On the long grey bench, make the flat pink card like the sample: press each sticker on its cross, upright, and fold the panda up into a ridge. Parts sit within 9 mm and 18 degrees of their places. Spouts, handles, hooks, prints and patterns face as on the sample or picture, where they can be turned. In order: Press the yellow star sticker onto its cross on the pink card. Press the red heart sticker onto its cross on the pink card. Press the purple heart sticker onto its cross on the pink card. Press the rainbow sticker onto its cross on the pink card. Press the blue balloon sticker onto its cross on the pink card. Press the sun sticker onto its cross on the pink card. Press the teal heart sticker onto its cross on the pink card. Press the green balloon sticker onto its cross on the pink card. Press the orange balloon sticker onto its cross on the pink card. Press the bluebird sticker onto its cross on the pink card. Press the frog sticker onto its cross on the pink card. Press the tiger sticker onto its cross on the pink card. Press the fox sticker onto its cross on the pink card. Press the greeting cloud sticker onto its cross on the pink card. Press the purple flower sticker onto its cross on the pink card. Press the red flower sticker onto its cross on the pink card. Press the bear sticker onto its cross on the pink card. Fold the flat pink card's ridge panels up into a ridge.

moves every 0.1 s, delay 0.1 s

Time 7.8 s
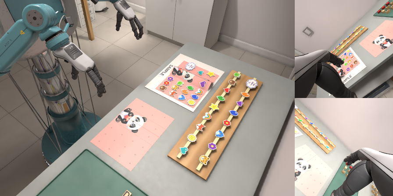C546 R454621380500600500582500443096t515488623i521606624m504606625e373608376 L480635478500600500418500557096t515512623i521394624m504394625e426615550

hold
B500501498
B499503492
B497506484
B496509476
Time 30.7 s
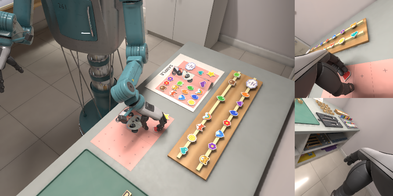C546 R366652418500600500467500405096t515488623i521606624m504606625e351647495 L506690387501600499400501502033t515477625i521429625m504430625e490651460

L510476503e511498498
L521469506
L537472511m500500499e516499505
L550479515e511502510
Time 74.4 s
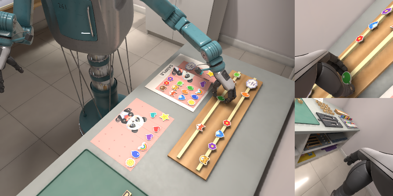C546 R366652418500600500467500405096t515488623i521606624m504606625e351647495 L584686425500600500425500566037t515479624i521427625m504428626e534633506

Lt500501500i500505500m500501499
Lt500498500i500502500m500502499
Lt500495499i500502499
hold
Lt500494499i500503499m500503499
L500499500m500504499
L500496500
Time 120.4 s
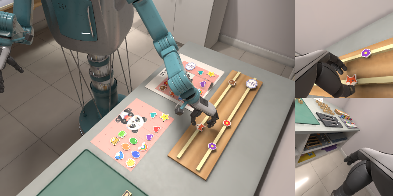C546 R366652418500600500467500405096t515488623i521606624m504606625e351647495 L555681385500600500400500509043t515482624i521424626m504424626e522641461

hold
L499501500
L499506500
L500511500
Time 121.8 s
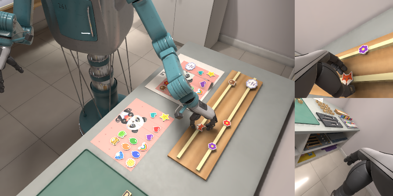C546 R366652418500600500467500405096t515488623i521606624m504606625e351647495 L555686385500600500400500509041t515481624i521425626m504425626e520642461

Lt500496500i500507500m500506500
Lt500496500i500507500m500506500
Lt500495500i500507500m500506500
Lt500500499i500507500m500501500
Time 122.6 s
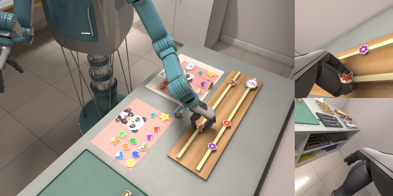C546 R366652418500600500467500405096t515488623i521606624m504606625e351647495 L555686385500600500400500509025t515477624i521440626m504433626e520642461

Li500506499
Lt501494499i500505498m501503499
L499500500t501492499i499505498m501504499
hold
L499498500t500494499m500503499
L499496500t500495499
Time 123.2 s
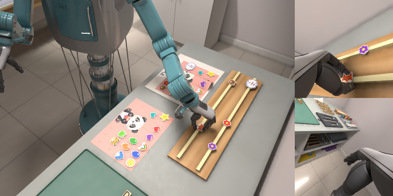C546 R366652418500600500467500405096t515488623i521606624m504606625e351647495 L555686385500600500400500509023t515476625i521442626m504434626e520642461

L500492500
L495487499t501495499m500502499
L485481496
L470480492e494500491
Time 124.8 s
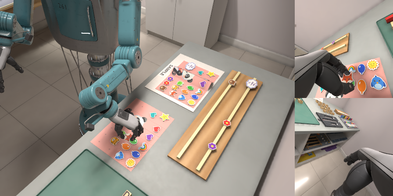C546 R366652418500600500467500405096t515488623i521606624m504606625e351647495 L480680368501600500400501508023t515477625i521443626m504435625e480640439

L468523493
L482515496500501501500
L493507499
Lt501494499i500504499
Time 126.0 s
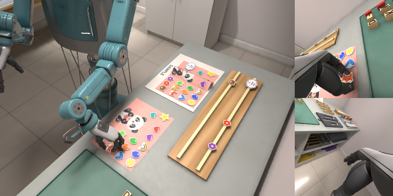C546 R366652418500600500467500405096t515488623i521606624m504606625e351647495 L466690364500600500400500509023t515477625i521443626m504435625e468634434

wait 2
Lt501497499i500502499m500501500
L499501499t499500500i500501500m500501500
Lt500501500i500499500m500499500
L499500500t500502500i500498500m500498500
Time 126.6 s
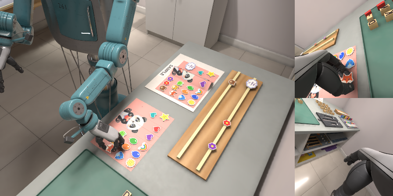C546 R366652418500600500467500405096t515488623i521606624m504606625e351647495 L466690364500600500400500509024t515477625i522443626m504434626e468633434

L499496501t500502500i500497500m500497500
L497493501t500503500i500497500m500497500
L491494501t500506500i500489500m500493500
L485497501t501503500i500487500m500495500
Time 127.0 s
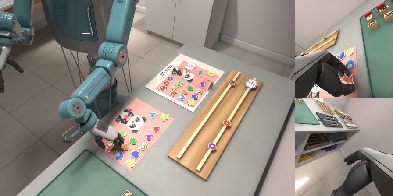C546 R366652418500600500467500405096t515488623i521606624m504606625e351647495 L465689364500600500400500509029t514480625i522440626m504432626e467633434

L487502501t501499500
L493506500i500495500
L498507500i500499499
L500507500
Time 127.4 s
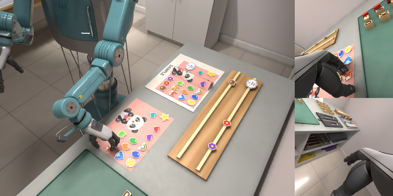C546 R366652418500600500467500405096t515488623i521606624m504606625e351647495 L460689364500600500400500509039t515481625i522427626m504427626e464632433

L500506500500500500500t500499500m501500500
hold
hold
hold
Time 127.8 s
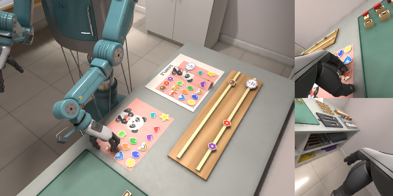C546 R366652419500600500467500405096t515488623i521606624m504606625e351647495 L460690364501600500400501509037t515480625i522428625m504428624e464631433

L499497500t500505499i499494500m501493501
L501488501t500511499i499488500m501485501
L509477504500501501500t500510500
L520469510500502500500t500507500m500494500
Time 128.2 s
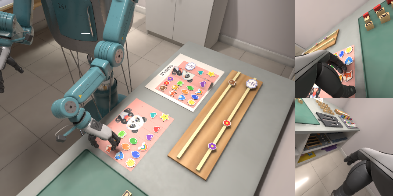C546 R366652418500600500467500405096t515488623i521606624m504606625e351647495 L461687365500600500400500509052t515486624i521420625m505418625e464632433

L535472518500504500500m499500500
L547480524500505500500e545526524
L555490529500506500500e549525529
L558497530501506500500e546522534
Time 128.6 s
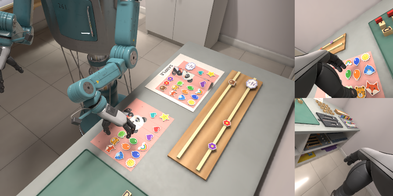C546 R366652418500600500467500405096t515488623i521606624m504606625e351647495 L476676372500600499401500515060t515490624i521416625m504415625e477641441

L559500531501506500500e537519538
L559500530500506499500e527516541
L559500530500506499500e528511541
L559500530500506499500
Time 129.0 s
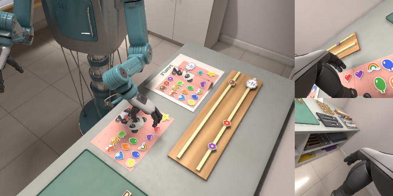C546 R366651418500600500467500405096t515488623i521606624m504606625e351647495 L502676385500600500403500524060t515491624i521416625m504415625e494650457

L559500530500506499500
L559500530500506500500
L559500530501506500500
L558500530500506499500
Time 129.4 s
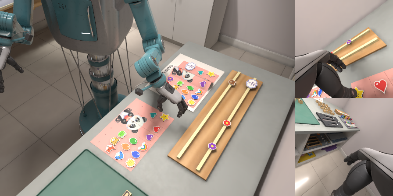C546 R366652418500600500467500405096t515488623i521606624m504606625e351647495 L527676398499600500406500533060t515491624i521416625m504415625e509651474

L558500530500506499500e530487540
L559500530500506500500
L559500530500506500500
L558500530500506499500
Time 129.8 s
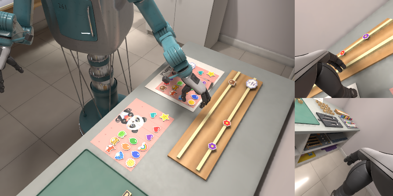C546 R366652418500600500467500405096t515488623i521606624m504606625e351647495 L552676411500600500409500542060t515491624i521416625m504415625e522645491

L558500531500506499500
L559501531500505500500
L559501530500505500500
L558500530500506499500
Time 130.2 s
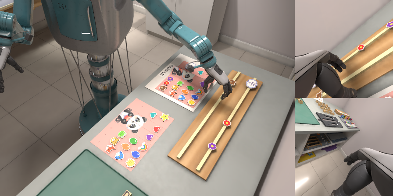C546 R366652418500600500467500405096t515488623i521606624m504606625e351647495 L577676423499600500413500550060t515491624i521416625m504415625e529638503

L558500530500506499500
L559500530500506500500
L559503530500506500500
L557506530500506499500
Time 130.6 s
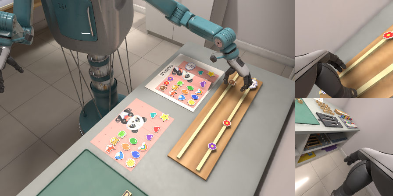C546 R366652418500600500467500405096t515488623i521606624m504606625e351647495 L602676436499600500418499558060t515491624i521416625m504415625e537629508

L553509528500506499500
L547511524500505499500
L534511518500503499500
L521508512500502499500
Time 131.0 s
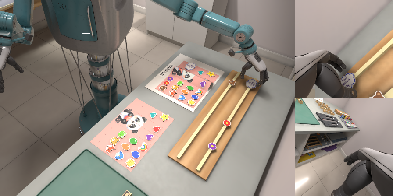C546 R366652418500600500467500405096t515488623i521606624m504606625e351647495 L624680447500600499423500564060t515491624i521416625m504415625e545621502

L510505506
hold
L500501500
hold
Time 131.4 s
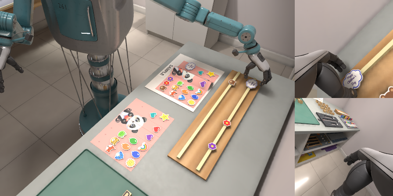C546 R366652418500600500467500405096t515488623i521606624m504606625e351647495 L628681449501600499424501565060t515491624i521416625m504415625e548619498

hold
L500506500
L500512500501499501500
L500513500
L500510500
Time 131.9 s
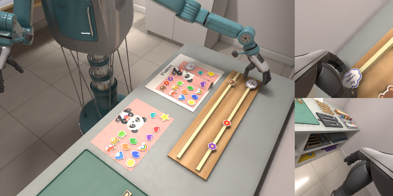C546 R366652418500600500467500405096t515488623i521606624m504606625e351647495 L628684449500600500423500564060t515491624i521416625m504415625e548620496

hold
hold
hold
Lt500494500i500505500m500505500
hold
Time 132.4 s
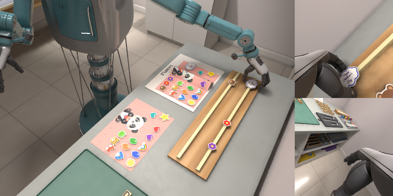C546 R366652418500600500467500405096t515488623i521606624m504606625e351647495 L628686449500600500423500564060t515491624i521416625m504415625e548620495

Lt500494500i500505500m500505500
Lt500496500i500505500m500505500
Lt500496500i500505500m500505500
Lt500501500i500505500m500505500
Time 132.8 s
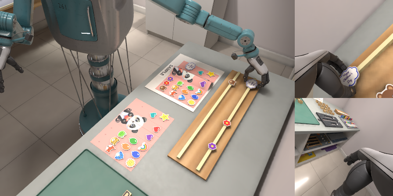C546 R366652418500600500467500405096t515488623i521606624m504606625e351647495 L628686449500600500423500564048t515485624i521422625m504421625e548620495

Li500505500m500505500
Li501500500m500505500
L500501500t500499500i500501500m500501500
Lt500494499i500503499m500501499
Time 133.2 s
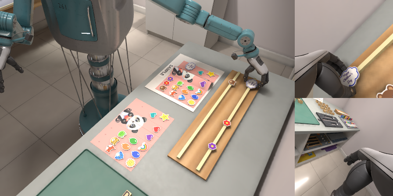C546 R366652418500600500467500405096t515488623i521606624m504606625e351647495 L628686449500600500423500564045t515486624i521425625m504427626e548620495

L499500500t500494500
L500499500t500494500i500504500m500502500
L500496500t501495500m500503500
L500492500
L495487496
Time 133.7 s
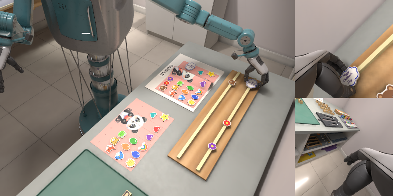C546 R366652418500600500467500405096t515488623i521606624m504606625e351647495 L628685449500600500423500564043t515484624i521426626m504427626e548620495

L487481490
L473479479
L459483469
L448490462
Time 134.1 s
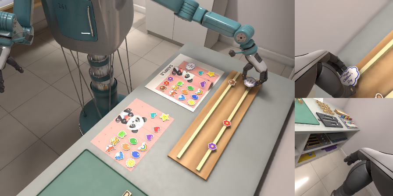C546 R366652418500600500467500405096t515488623i521606624m504606625e351647495 L619678443500600501423500564042t515484624i521426626m504427626e546620502

L442495459
L440499460
L439500463
L438500467
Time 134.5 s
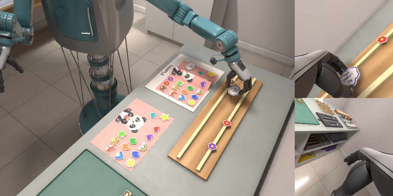C546 R366652418500600500467500405096t515488623i521606624m504606625e351647495 L595676426500600501423500564042t515484624i521426626m504427626e540627505

L437499471
L435500476e486515495
L435500481
L434500487
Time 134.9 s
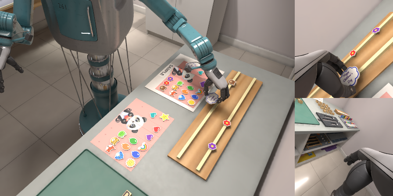C546 R366651418500600500467500405096t515488623i521606624m504606625e351647495 L568676415500600500423500564042t515484624i521426626m504427626e534634502

L433500492
L431500496500501500500
L430500501
L430504505e475515499
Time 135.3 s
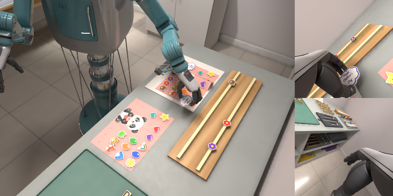C546 R366652418500600500467500405096t515488623i521606624m504606625e351647495 L539676412501600500424501564042t515484624i521426626m504427626e525641501

L430511508e472515501
L432520510e468514504
L436527511t499495499m501501499e473510505
L448528510e486505503
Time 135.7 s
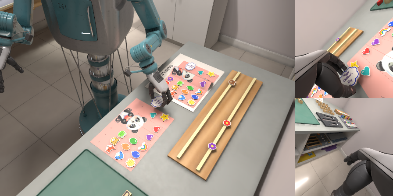C546 R366652418500600500467500405096t515488623i521606624m504606625e351647495 L510682416501600500423501564042t515484624i521426626m504427626e513648501

L465524507e491503502
L480515504e492503502
L491507502
hold
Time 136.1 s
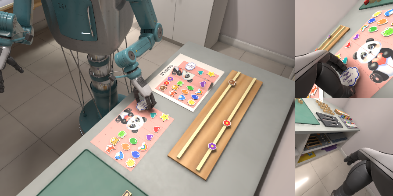C546 R366652418500600500467500405096t515488623i521606624m504606625e351647495 L496690419501600500424501564043t514484624i521426626m505426625e507650502

hold
hold
hold
L501499500t501496500i500502499
Lt500499500i500501500m500501500
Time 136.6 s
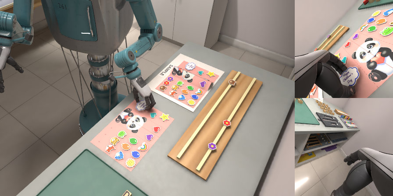C546 R366652418500600500467500405096t515488623i521606624m504606625e351647495 L496690419500600500424500565043t514484624i521426626m505426625e507650502

L501500500t500501500i500499500m500499500
Lt500501500i500499500m500498500
L499497500t500502500i500498500m500497500
L497493503t500503500i500497500m500497500
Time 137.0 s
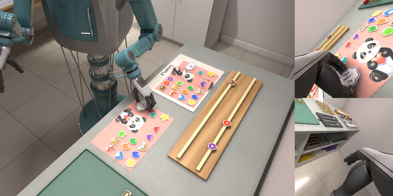C546 R366652418500600500467500405096t515488623i521606624m504606625e351647495 L496690419500600500424500565045t514485624i521425626m505425625e507650502

L489494509t500505500i500493500m500494500e504498503
L483497514t500503500e507497503
L486502511m500496500e504498503
L493506506500500501500t501500500i500499500e500500503
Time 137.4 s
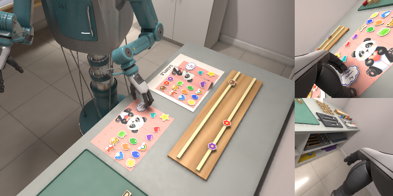C546 R366651418500600500467500405096t515488623i521606624m504606625e351647495 L492688422501600500424500565055t514489624i521419626m504420625e508649503

L498508502
L500507500
L500505500
hold
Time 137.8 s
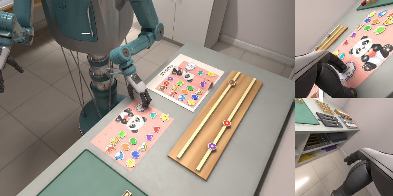C546 R366652418500600500467500405096t515488623i521606624m504606625e351647495 L491690424500600499424501565055t515489624i521418625m504419625e508649504

hold
L500497501t500494500i500505500m500504500
L501489499
L508476493i500505500m500505500
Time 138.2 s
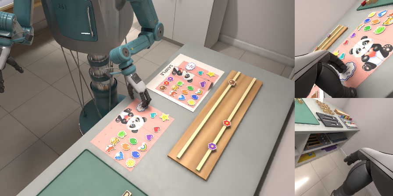C546 R366652418500600500467500405096t515488623i521606624m504606625e351647495 L491689424500600500424500565051t515487624i521421625m504420625e508649504

L517469485t500500501i500501500m500501500
L531472473t500494500i500504500m500502500e516499473
L543480464t500499500i500502500e521496468
L550489458t500494499i500504500m500502500e522494468
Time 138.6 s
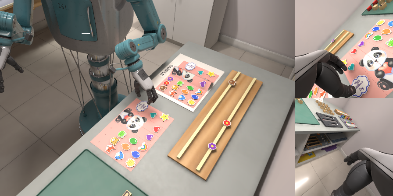C546 R366651418500600500467500405096t515488623i521606624m504606625e351647495 L500678416500600500424500565043t515482625i521425625m504424625e511649497

L552496456t499500500i500499500e520493469
L552499455t499500500i500499500e519491469
L553500455499499499500t500501500e518489467
L554500455e517487466
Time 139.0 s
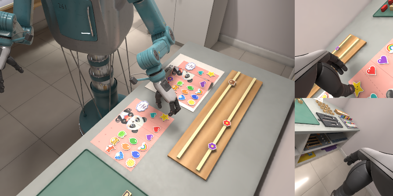C546 R366651418500600500467500405096t515488623i521606624m504606625e351647495 L522676397499600501424499565040t515481624i521425625m504425625e520646483

L553501455e515486465
L553503455e513484463
L552506456e510482461
L549509459e507481462
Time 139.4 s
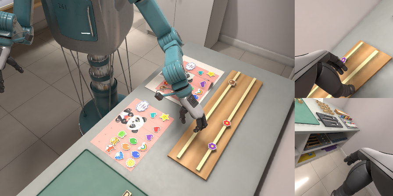C546 R366652418500600500467500405096t515488623i521606624m504606625e351647495 L544677378499600500423499564041t515481624i521425625m504425625e527640468

L543512463
L532511473
L520508483
L509505492500500499500
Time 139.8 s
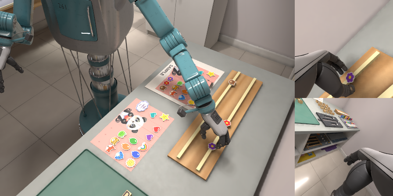C546 R366652418500600500467500405096t515488623i521606624m504606625e351647495 L560680364499600500423499564041t515481624i521425625m504425625e528633453

hold
L500501500
hold
hold
